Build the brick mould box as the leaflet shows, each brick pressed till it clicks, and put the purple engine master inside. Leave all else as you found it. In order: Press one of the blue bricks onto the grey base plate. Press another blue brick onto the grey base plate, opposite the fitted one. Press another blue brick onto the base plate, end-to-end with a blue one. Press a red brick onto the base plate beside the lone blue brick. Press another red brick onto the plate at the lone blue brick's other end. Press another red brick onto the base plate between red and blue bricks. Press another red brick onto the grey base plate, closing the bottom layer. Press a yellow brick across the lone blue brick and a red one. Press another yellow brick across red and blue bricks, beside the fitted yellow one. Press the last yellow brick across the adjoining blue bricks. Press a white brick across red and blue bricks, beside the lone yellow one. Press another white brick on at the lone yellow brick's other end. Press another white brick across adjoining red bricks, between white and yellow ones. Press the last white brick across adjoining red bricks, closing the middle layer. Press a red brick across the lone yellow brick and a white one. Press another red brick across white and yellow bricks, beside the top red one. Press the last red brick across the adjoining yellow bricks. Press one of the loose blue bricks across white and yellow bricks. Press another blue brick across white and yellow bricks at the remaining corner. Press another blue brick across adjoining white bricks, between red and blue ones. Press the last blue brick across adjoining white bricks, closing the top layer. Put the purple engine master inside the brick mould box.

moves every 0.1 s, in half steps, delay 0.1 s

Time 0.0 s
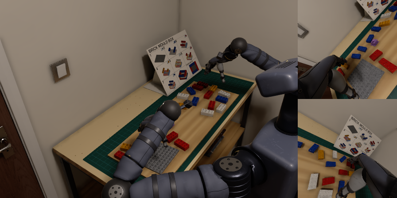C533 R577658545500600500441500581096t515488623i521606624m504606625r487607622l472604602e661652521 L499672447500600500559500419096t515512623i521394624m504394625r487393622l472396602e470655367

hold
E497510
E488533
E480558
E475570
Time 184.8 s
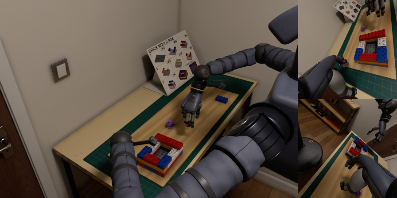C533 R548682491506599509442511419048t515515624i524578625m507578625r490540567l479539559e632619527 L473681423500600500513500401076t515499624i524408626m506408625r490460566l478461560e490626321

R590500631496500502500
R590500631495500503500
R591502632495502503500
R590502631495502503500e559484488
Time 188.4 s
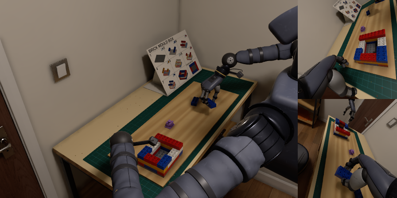C533 R562680512501600500405501469026t515526624i523566625m507567625r490540559l479540553e663614523 L473681423500600500513500401076t515499624i524408626m506408625r490460566l478461560e490626321

R432500405499538501500e444524515
R433502403500538500500
R430500398500540500500r499501499l500501499
R420500386500546500500
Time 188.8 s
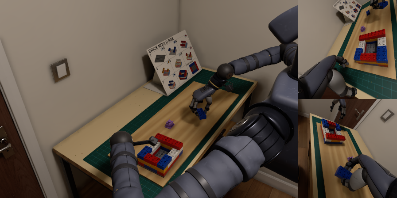C533 R550680493501600500400501493026t515526624i523566625m507567625r490541557l479541552e647621526 L473681423500600500513500401076t515499624i524408626m506408625r490460566l478461560e490626321

R411500378501550501500
R405498372500552503500r500501499l500501499
R409498374500552503500e312566435
R419498383500548500500e328548417
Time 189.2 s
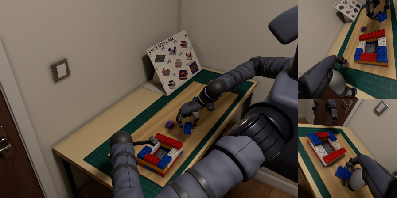C533 R528680463500600499406500535026t515526624i523566625m507567625r490542556l478542551e609637518 L473681423500600500513500401076t515499624i524408626m506408625r490460566l478461560e490626321

R433500401501540499500e360536411
R447502421503532500500e396524418
R460504443501524501500
R474510463500514500500
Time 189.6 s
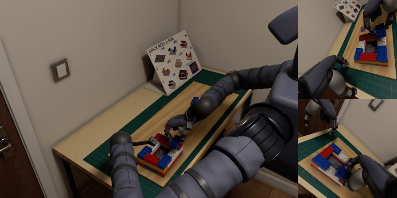C533 R517680448500600500415500553026t515526624i523566625m507567625r490542556l478542551e585643500 L473681423500600500513500401076t515499624i524408626m506408625r490460566l478461560e490626321

R486512480500508500500
R494506492
hold
hold
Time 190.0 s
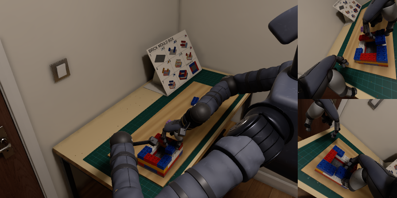C533 R515682445500600500417500556026t515526624i523566625m507567625r490542556l478542551e583644497 L473681423500600500513500401076t515499624i524408626m506408625r490460566l478461560e490626321

R501508499510502495500
R500516494518504489500
R497512495512502492500
R497506495
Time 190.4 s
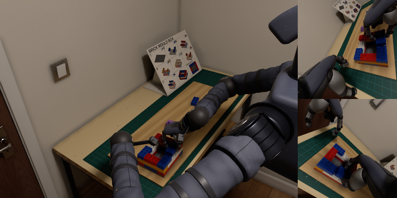C533 R515684444505600508418499558026t515526624i523566625m507567625r490542556l478542551e579644493 L472681423500600500513500401076t515499624i524408626m506408625r490460566l478461560e490626321

R501506501493500505500
R504510504484500509500
R504512504488500508500
R503514503495500503500
